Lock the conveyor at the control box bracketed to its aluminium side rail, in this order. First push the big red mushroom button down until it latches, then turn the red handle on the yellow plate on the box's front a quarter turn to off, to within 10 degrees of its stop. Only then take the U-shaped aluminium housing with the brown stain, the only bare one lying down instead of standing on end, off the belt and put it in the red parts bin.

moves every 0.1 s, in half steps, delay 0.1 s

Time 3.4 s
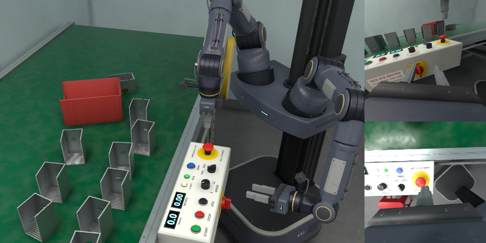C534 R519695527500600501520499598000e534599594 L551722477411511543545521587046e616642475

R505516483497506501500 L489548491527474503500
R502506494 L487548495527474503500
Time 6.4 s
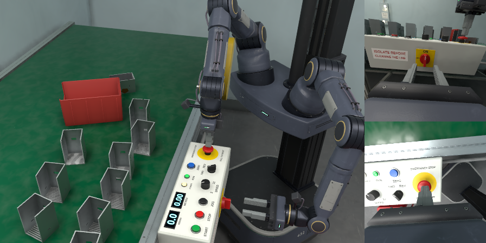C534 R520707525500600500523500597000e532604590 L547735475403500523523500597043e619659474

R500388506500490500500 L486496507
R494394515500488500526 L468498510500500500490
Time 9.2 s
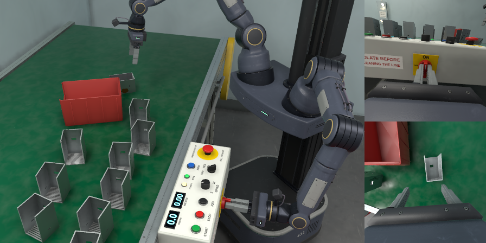C534 R441681642485599496473500596084e519591661 L533734479403500524524500597009e611660475

R485498524499498502500
R496498509499500502503
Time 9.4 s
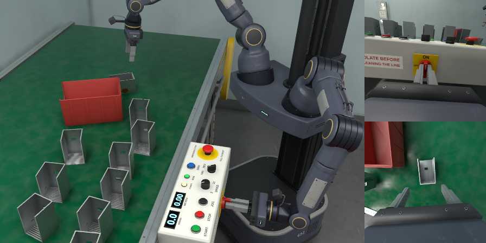C534 R439681646485599496472500596084e518591662 L533734479403500524524500597009e611660475

hold
hold
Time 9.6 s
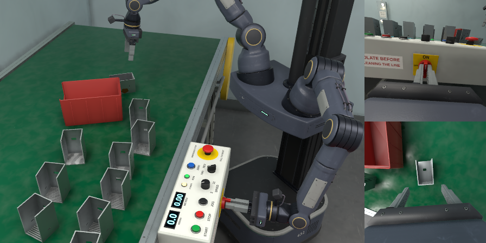C534 R438681647484599495472500596084e518592662 L533734479403500524524500597009e611660475

hold
hold
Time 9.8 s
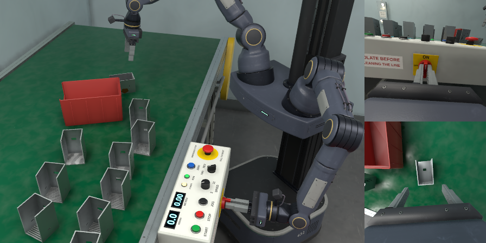C534 R438681647484599495472500596087e518592662 L533734479403500524524500597009e611660475

hold
hold
hold
R502500501
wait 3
L500498504507500499500
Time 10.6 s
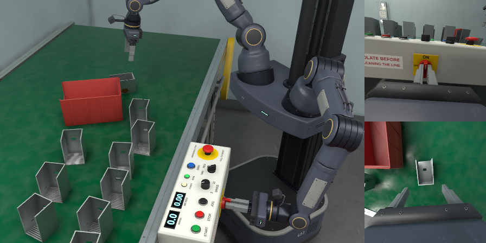C534 R439681646484599495472500596087e518592662 L533734479403500524524500597009e611660475

L500498504519500497500
L500498504534500491500
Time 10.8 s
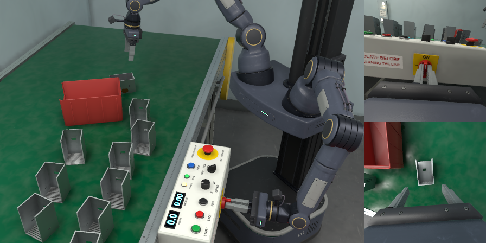C534 R439681647484599495472500596087e518592662 L533734479403500524524494597009e611660475

L500498504550500489500
L500498504561500484500
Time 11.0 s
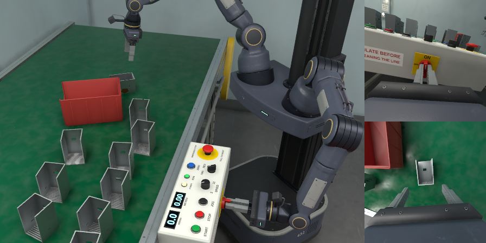C534 R439681646484599495472500596087e518592662 L533734479403500524523477595009e611660475

L500498506567500485500
L500498506568500483500
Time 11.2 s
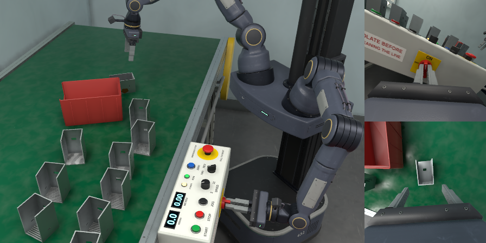C534 R438681646484599495472500596087e518592662 L533735478403500524521454586009e610659475

L500498506567500485500
L501498507567500485500
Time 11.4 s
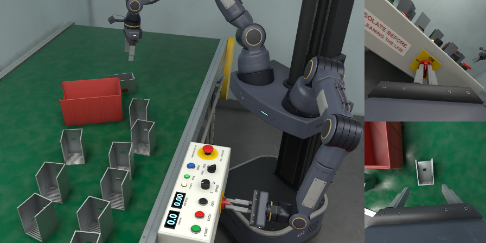C534 R439681646484599495472500596087e518592662 L533735478403500523517433572009e610659475

L501498509567500485500
L501498509567500485500
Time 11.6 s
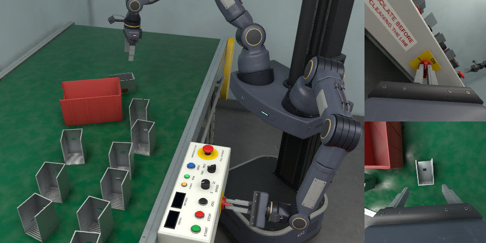C534 R438681646484599495472500596087e518592662 L533735478403500523513416554009e609659475

L501496509567500485500
L501496509565500486500
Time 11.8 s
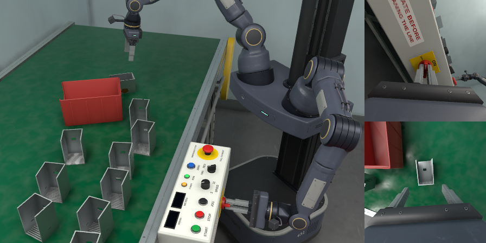C534 R439681646484599496472500596087e519592662 L533735478403500523507405532009e609659475

L501496509557500487500
L501494509541500491500
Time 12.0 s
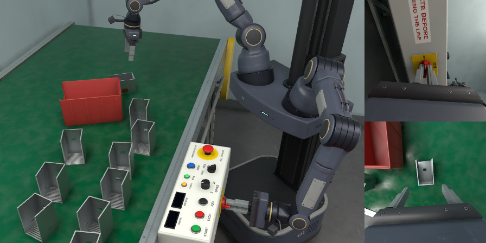C534 R439681646484599496472500596087e519591662 L533735478403500523502401511009e609659475

L501494509526500494500
L501494509512500498500
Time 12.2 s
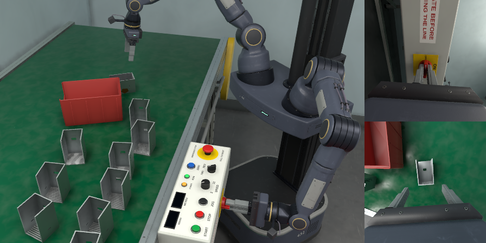C534 R439681646484599496472500596087e519591662 L533735478403500523500400501009e609659475

hold
hold
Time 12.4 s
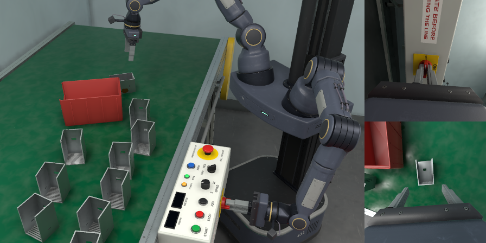C534 R439681646484599496472500596087e519591662 L533735478403500523500400500009e609659475

R494516500501500498500 L501494509504500500531
R484538497502500496500
